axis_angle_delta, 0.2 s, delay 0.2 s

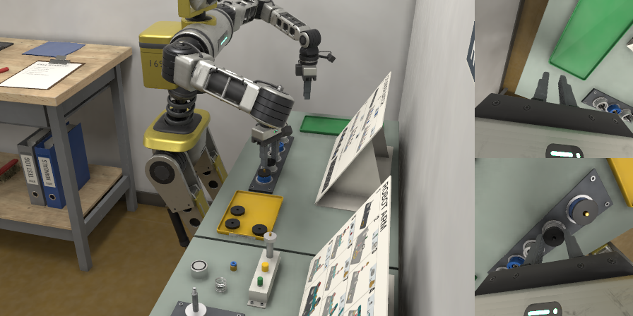R 269 -82 45, 0 -1 -100, -54 -84 0, 38. L 340 331 101, 0 -1 -100, 21 -98 1, 20. Base. Camera 476 -1458 821, -19 85 -48, 98 21 -1

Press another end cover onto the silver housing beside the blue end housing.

right position: 0.0 0.0 0.0; rotation: 0.83 0.10 -0.54 0.1; gripper: 4.9
left position: 0.0 0.0 0.0
